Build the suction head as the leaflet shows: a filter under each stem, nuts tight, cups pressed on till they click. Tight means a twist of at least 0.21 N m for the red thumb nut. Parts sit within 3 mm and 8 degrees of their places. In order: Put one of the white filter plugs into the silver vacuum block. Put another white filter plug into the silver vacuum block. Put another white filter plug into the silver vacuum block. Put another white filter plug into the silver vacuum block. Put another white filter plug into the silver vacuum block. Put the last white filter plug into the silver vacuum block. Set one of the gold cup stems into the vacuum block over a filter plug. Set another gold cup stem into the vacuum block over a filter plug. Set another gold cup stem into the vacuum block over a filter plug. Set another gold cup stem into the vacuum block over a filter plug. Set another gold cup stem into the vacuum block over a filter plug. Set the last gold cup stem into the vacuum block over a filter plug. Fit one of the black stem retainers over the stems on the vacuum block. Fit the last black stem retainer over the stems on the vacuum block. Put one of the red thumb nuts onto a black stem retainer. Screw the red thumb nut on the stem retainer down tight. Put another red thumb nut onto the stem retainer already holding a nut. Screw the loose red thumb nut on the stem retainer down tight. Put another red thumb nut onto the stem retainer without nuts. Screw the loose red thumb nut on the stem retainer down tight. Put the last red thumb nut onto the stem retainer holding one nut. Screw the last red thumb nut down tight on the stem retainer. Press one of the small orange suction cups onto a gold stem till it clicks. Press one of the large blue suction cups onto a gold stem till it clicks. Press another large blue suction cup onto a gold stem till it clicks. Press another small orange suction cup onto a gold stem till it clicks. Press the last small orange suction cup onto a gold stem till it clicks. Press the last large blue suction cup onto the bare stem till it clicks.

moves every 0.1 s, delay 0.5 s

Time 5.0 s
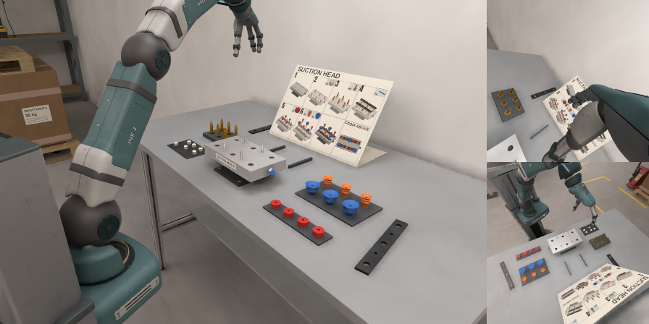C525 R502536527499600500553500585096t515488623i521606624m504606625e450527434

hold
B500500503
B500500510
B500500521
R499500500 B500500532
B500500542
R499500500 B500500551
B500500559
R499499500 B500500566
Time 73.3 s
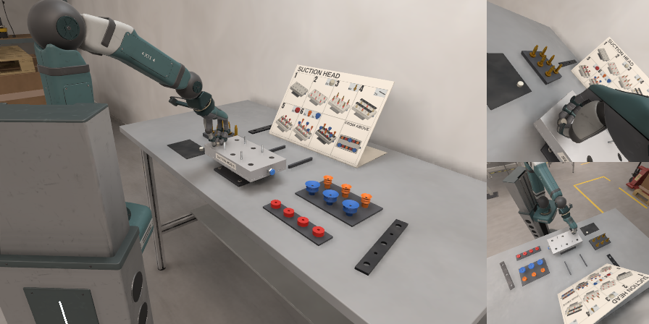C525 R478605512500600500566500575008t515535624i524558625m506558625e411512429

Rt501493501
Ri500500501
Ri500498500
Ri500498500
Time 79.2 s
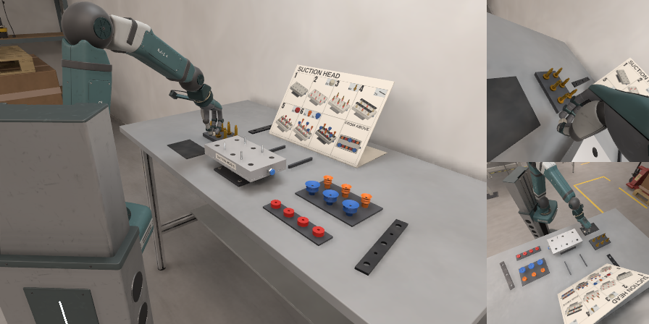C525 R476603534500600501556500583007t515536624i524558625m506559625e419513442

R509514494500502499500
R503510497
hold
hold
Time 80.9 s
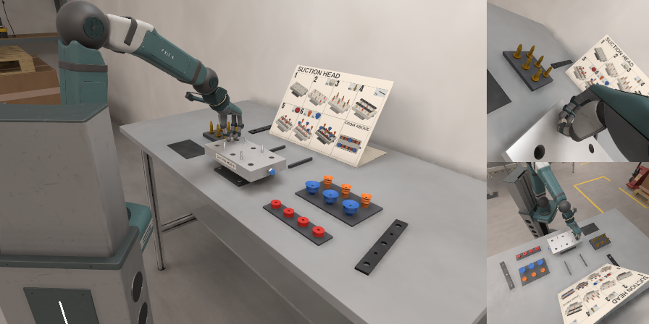C525 R488604520500600500567499574007t515536624i524558625m506559625e419512438

Rt500498500i500502500m500502500
Rt500496500i500505500m500504500
Rt500496500i500505500m500505500
Rt500496500m500503500
hold
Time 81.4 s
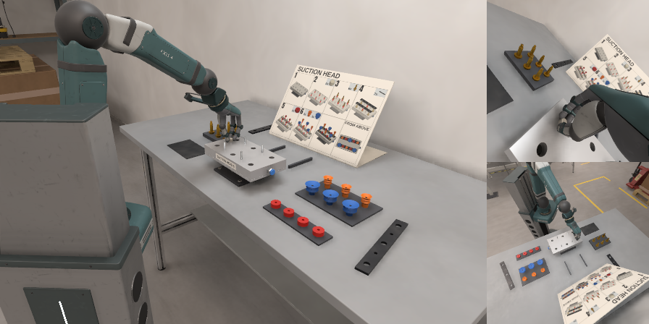C525 R488605520500600500567500574008t515536624i524558625m506559625e419512438

Rt500498500
Ri500501500
Rm500501500
hold
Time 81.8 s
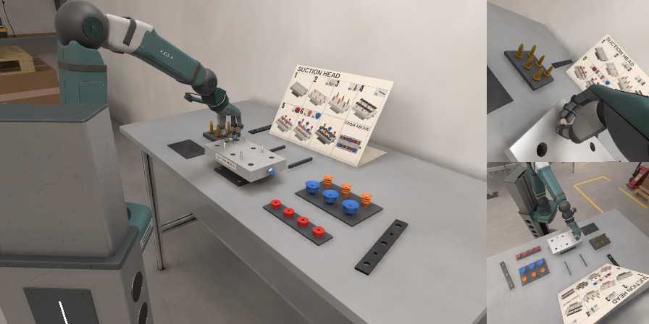C525 R488605520500600500567500574016t515532624i524563625m506563625e419512438

R501501500
hold
hold
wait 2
Rt500505500i500495500m500496500
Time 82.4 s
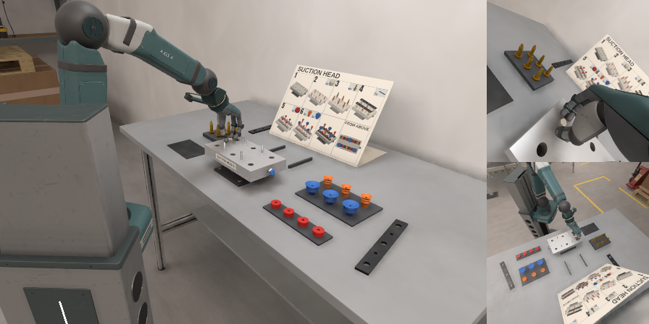C525 R488605520500600500567500574020t515529624i524564625m506565625e419512438

hold
Ri499495500m500496500
Rt500504500i499495500m500496500
Rt500504500i500495500m500496500
Rt500499500i500499500m500496500
Rt500502499i500498499m500499500
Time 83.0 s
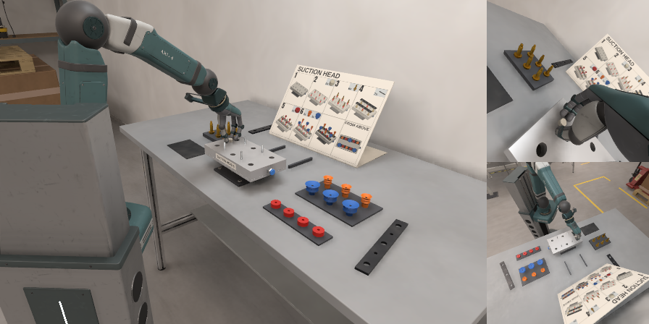C525 R488605520500600500567500574014t515533624i524561625m506562625e419512438

Rt501507498i499497499m500499499
Rt501510498i499496499m500499499
Rm500498499
Rt501507498i499495498m500497499
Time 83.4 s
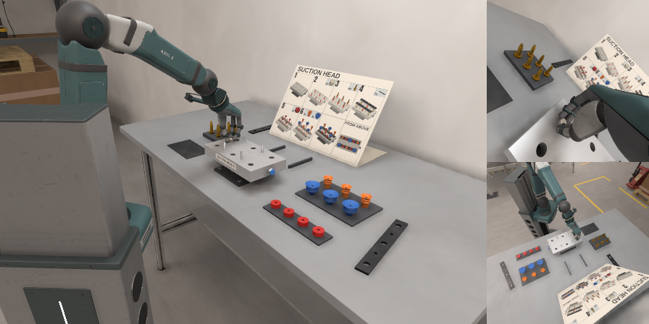C525 R489605520500600500567500574009t515534625i524558626m507558625e419512438

R501497501t501507498i499494498
R502491502m499496498
R506489505t501508497
R513492510
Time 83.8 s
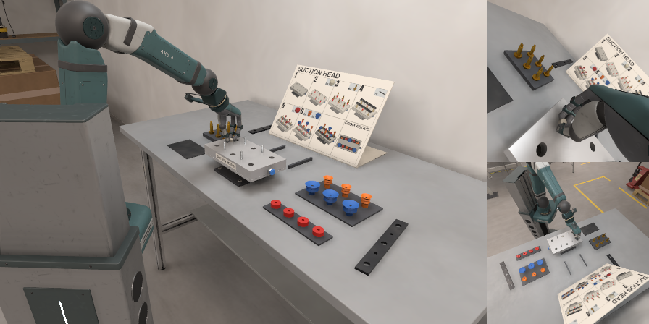C525 R488605520500600500567500574008t515536624i524558626m507559625e419512438

R515500511500501500500m500497499
R510507507
R503508502500500500500t501509498
hold
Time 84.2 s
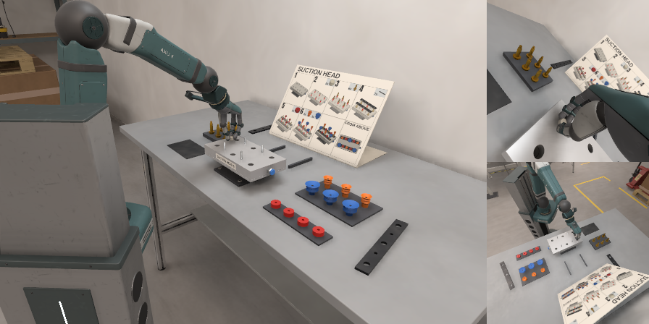C525 R490602521500600500567500574007t515535624i524557626m506558625e419512438

Rm500496498
Rt501509497
hold
Ri499494498
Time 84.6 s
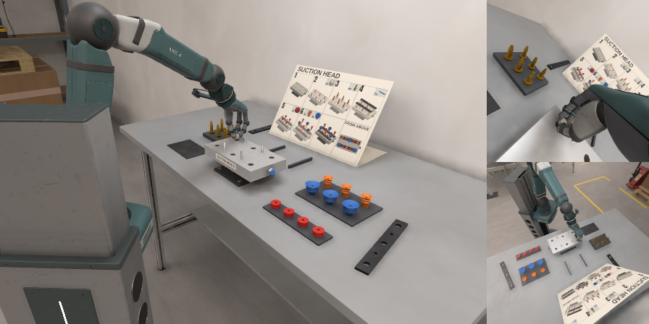C525 R494603524500600500568500573007t515536624i524557626m506558625e423513442

hold
hold
R500502500i498494498
R500503500
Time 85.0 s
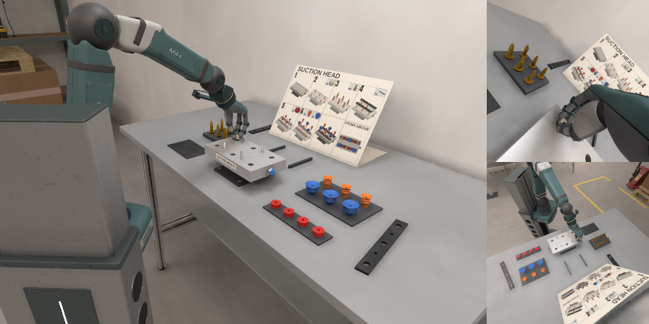C525 R494604524500600500568500574007t515536624i524557626m506558625e423513442

R500504500
R500504500
hold
hold
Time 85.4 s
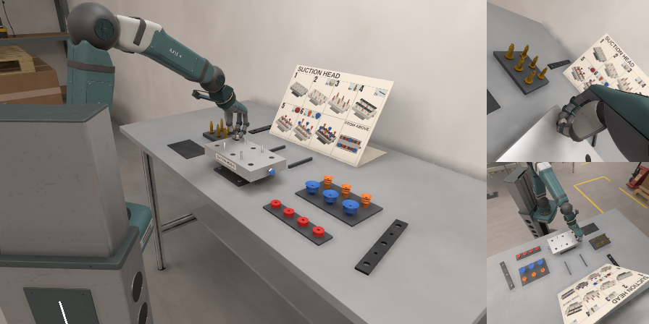C525 R494604524500600500568500574007t515536624i524557626m506558625e423513442

Rt501508498i499496499m500497499
Rt500503500i500499500m500499500
Rt500499500i500501500m500501500
Rt500497500i500503500m500503500
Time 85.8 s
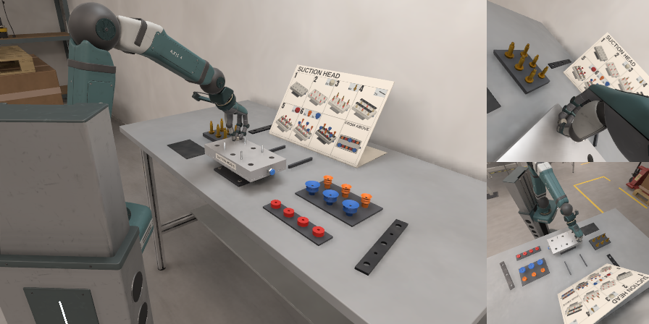C525 R494605524500600500568500574007t515536624i524557626m506558625e423513442

Rt500495500i500505500m500505500
Rt500491500i500511500m500509500
Rt500490500i500511499m500506500
Rt500491500i500510499
Rt501493500i500504500
Ri500499500
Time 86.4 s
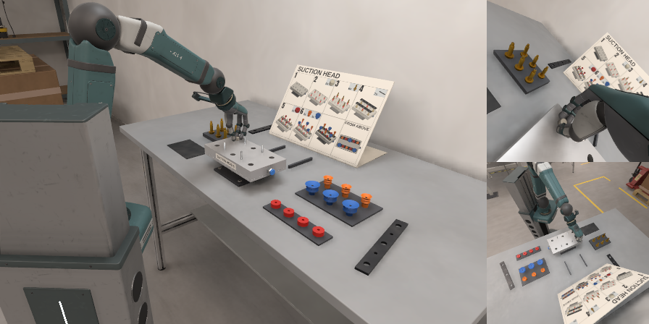C525 R494605524500600500568500574011t515534624i524559626m506560625e423513442

Ri500496500
Rt500499500i500501500
Rt500505499i500501500m500498499
Rt500510499i499499500m500496499
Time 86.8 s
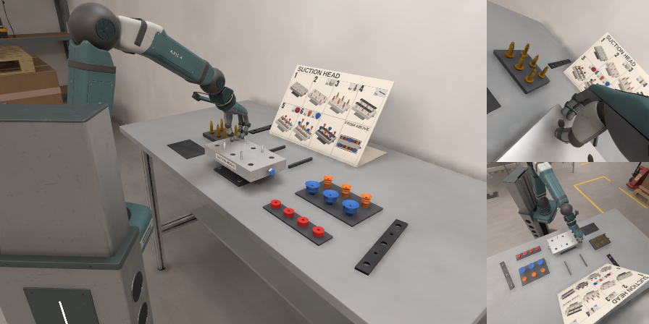C525 R494605524500600500568500574028t515525624i524570625m506567625e423513442

Rt500511499i499497500m500496499
Rt500508499
Rt500505499i500496500m500498500
Rt500493501i501499500m500504501
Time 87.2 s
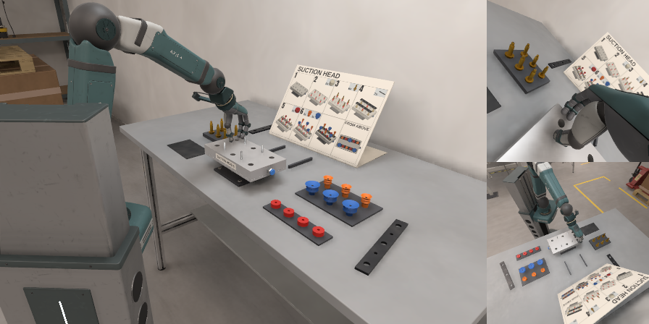C525 R494605524500600500568500574030t515523624i524569625m506567625e423513442

hold
R500499500t500494502i501499501m500503501
R500492501
R500484504t500502500m500499500
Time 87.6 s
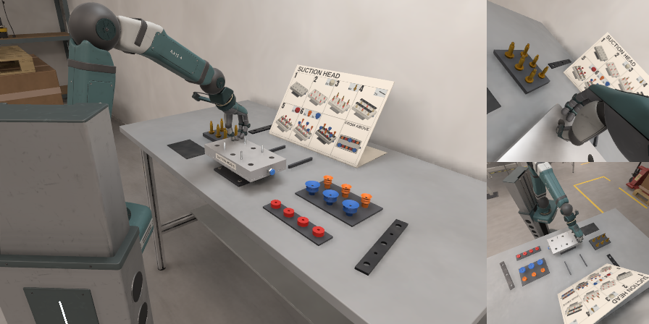C525 R494605524500600500568500574016t516534623i523568625m506563624e423513442

R499481517500497500500t500501500
R499484532500495500500i499500499
R499491544500494500500t500499500
R498496549500493500500
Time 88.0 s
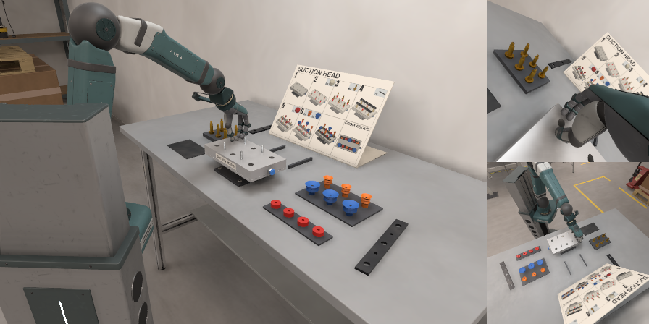C525 R494605524500600500568500574024t515527624i524566626m506567625e423513442

R497500552500493500500i500501500
R496502553501494500500
R496506551501494500500
R497510546501495500500
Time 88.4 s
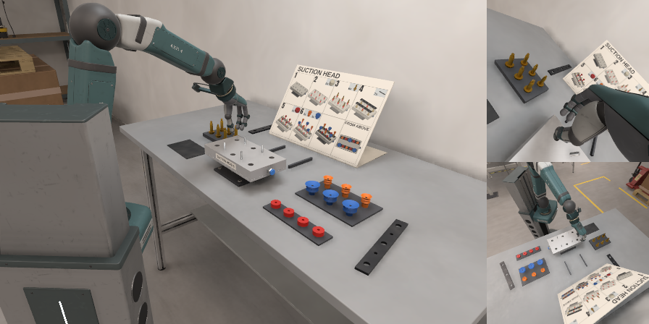C525 R494598533500600500564500577022t515528624i524565625m506566625e426515447

R498515533501497500500
R498517519501498500500
R498511507
R499504502
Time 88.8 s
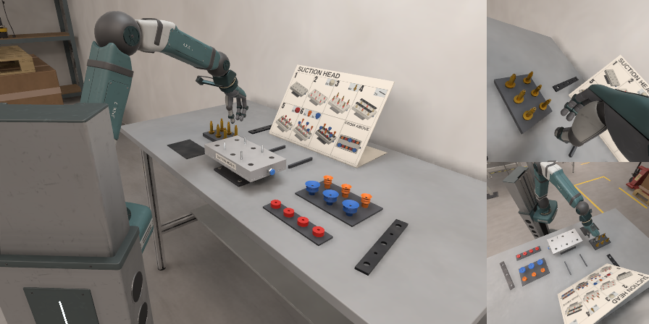C525 R493598555500600499557501582023t515528624i524566625m506566625e433520461

hold
hold
hold
R501507500
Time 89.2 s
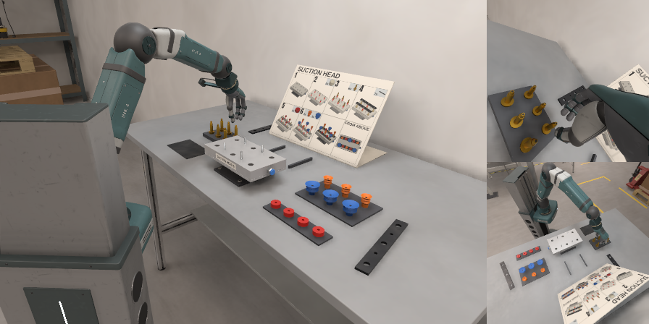C525 R492604566500600499553501585023t515528624i524566625m506566625e436525469

R502515501
R501520501500500500500
R500519500
R500516499
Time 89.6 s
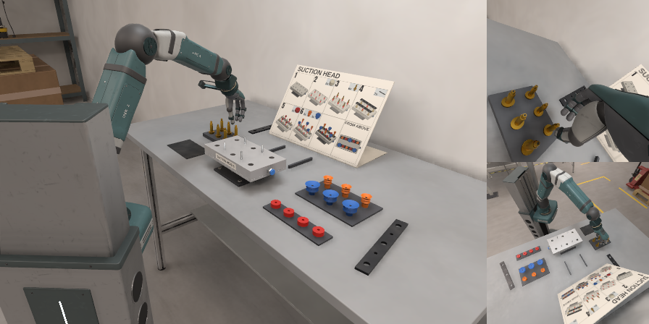C525 R492604567500600500553500585023t515528624i524566625m506566625e436525469

R500512500
R500507500
hold
hold
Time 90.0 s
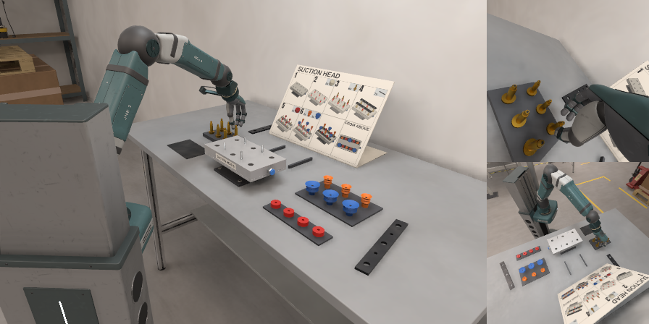C525 R492611567500600500553500585023t515528624i524566625m506566625e437526471

hold
Rt500505500i500496500m500496500
hold
Ri500496500m500496500
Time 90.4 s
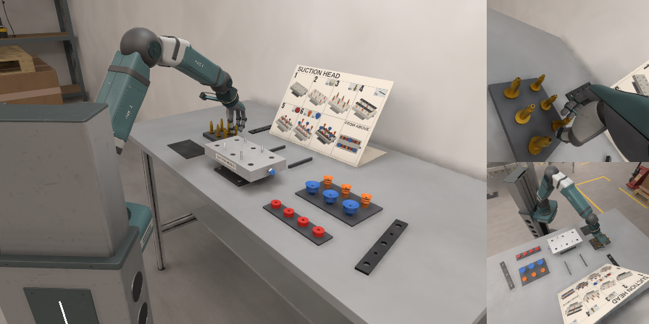C525 R493615567500600500553500585023t515528624i524566625m506566625e437527472

Rt500504500i500496500m500496500
Rt500504500i500496500m500496500
Rt500504500i500496500m500496500
Rt500504500i500495500m500496500
Rt500504500i500495500m500495500
Rt500499500i500500499m500495500
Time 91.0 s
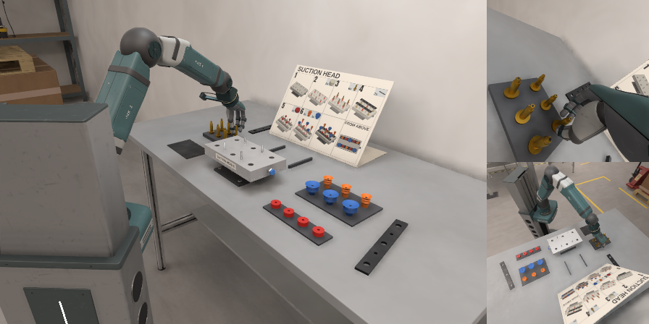C525 R493615567500600500553500585014t515532624i524562625m506561625e437527472

Rt500503499i500499499m500500499
Rt500508497i499497499m500499498
Rt500510497
Rt500508498i499496499
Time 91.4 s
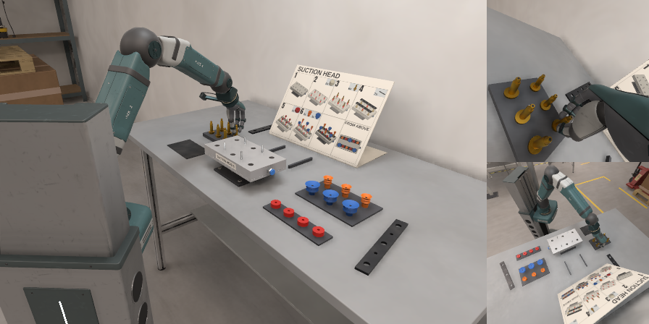C525 R493615567500600500553500585006t516536625i524557626m506557625e437527472

R500495500t501507498m500497499
R500487500i499495498
R501479499
R501476496500501500500t501507498
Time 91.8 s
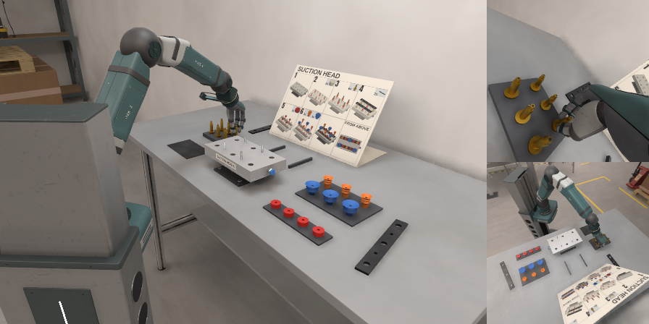C525 R493615567500600500553500585005t515537624i524557625m506556625e437527472

R505476487500502500500
R510476473500504500500t501508498
R515477460500506500500
R516481454500508500500t501509497m499496498
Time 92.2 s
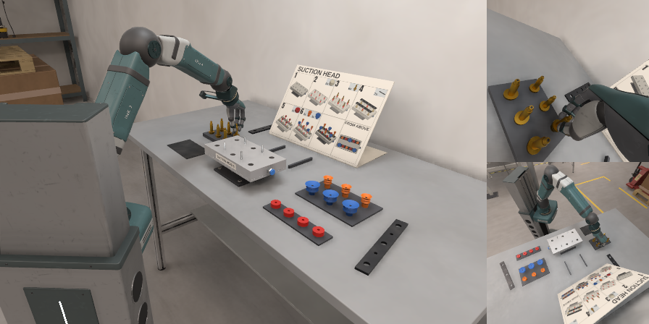C525 R493611567500600500553500585004t515537624i524556625m507556625e437526470

R518484452500508500500t501510496i499495498
R519486451499509500500t501510497
R519487450499509501500t501509497i499494498
R519488449499509500500
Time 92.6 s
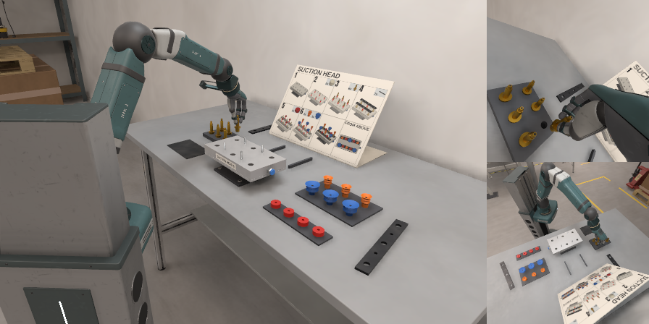C525 R495601559500600500556500583004t515537624i524556625m507556625e434521462

R520488449499510500500
R520488449499510500500
R520489449499511500500
R520490448499511500500
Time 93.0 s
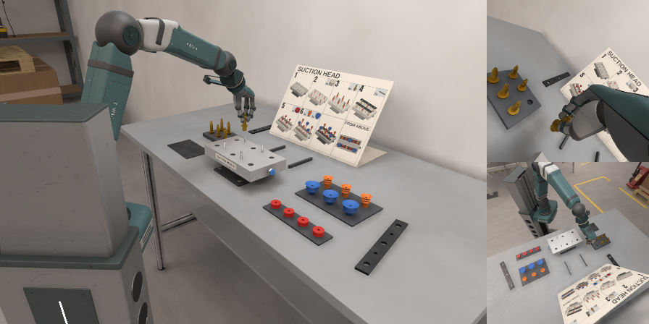C525 R502595539500600501566499575003t515538624i524557625m506555625e430516450

R520492448499511500500
R521496448499512500500
R519503451500511500500
R517512458500509500500
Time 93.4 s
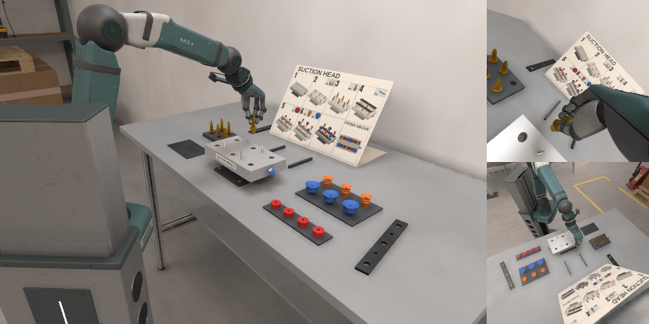C525 R509590519500600500576500565003t515538624i524556625m506555625e425513441

R512519470499506500500
R507521484499503500500
R503515494
R501507498
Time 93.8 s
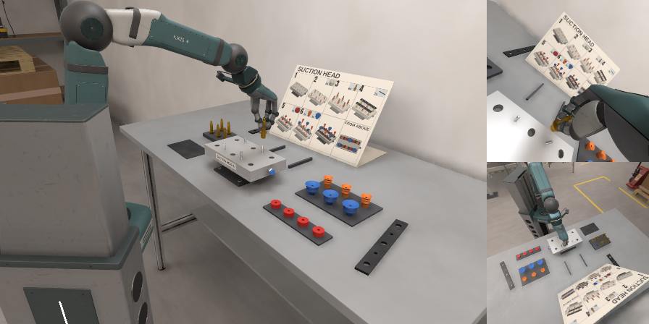C525 R517587498500600500586500551003t515538624i524556625m506555625e421512435

hold
hold
hold
hold
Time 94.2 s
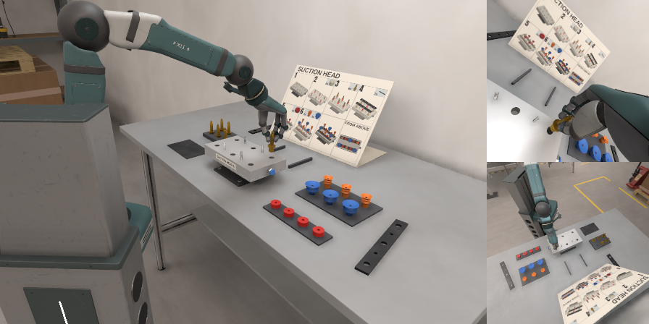C525 R520595489500600500589500545003t515538624i524556625m506555625e422512435

R500501500
R500502500i498493497m500497499
R500504500
R500505500
R499507500
R499508500
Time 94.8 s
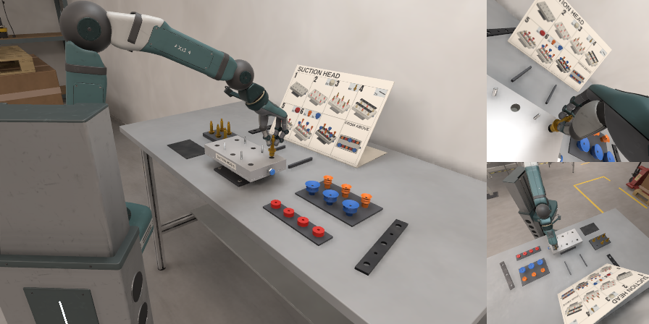C525 R521595488500600500589500545003t515538624i524556625m506555625e422512435

R499509499
R499509499
hold
R499502500
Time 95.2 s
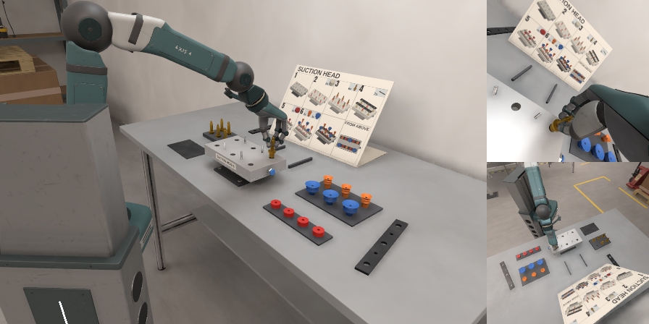C525 R521597488500600500589500545003t515538624i524556625m506555625e423513435

hold
hold
Rt501506498i499495498m500498499
Rt500502500i500498500m500499500
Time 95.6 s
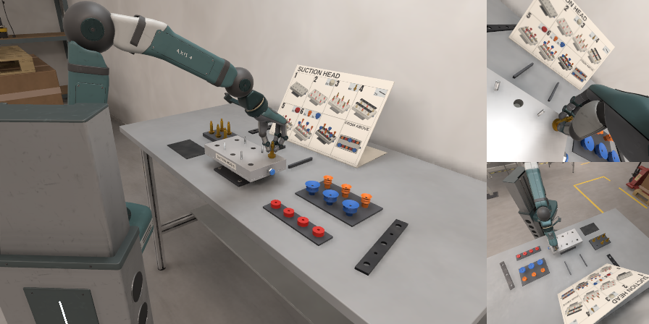C525 R520601488500600500589500545003t515538624i524556625m506555625e424513436

Rt500499500i500501500m500501500
Rt500497500i500503500m500503500
Rt500495500i500505500m500505500
Rt500491500i500509500m500510500
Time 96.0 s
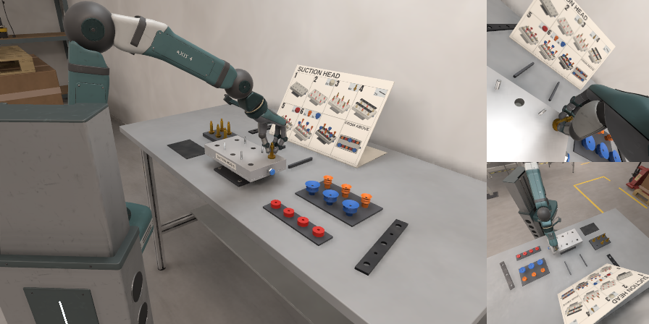C525 R520601488500600500589500545003t515538624i524556625m506555625e424513436

Rt500493500i500508500
Ri500504500m501505500
hold
hold
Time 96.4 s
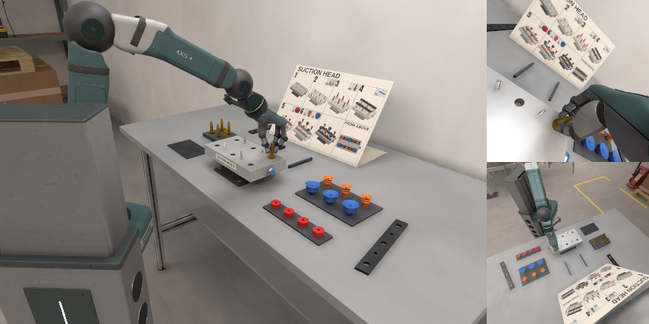C525 R520601488500600500589500545007t515535624i524558625m506557625e424513436

hold
hold
R500492500
R500483500
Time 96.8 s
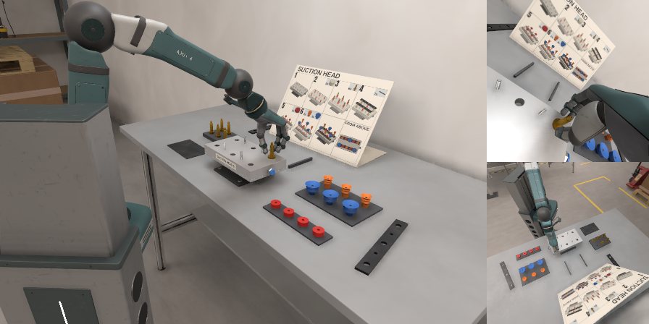C525 R520601488500600500589500545023t515528624i524566625m507566625e424513436

R500478500
R500478501
R497480506500499500500
R493482514500497500500
R486489527500493500500
R479496539500490500500
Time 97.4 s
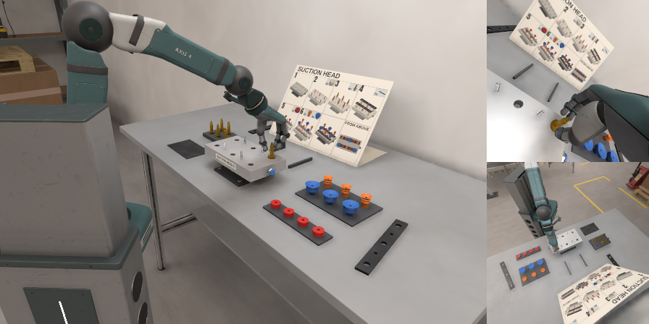C525 R520597488500600500589500545023t515528624i524566625m507566625e422512435

R476502545500488500500
R474504547500488500500
R474506548501488500500
R474508549501489500500
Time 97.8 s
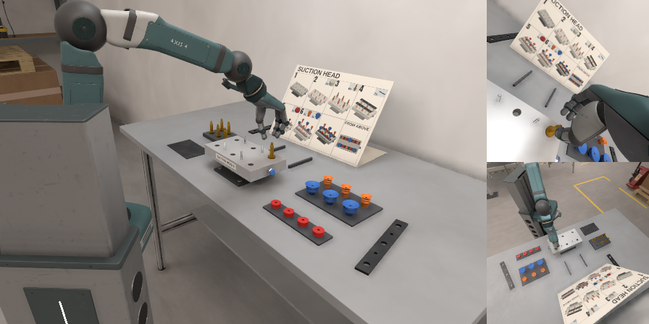C525 R518589492500600500588500548023t515528624i524566625m507566625e420512434

R473509549500489500500
R473509549500489501500
R473508549501489500500
R473509549501490500500
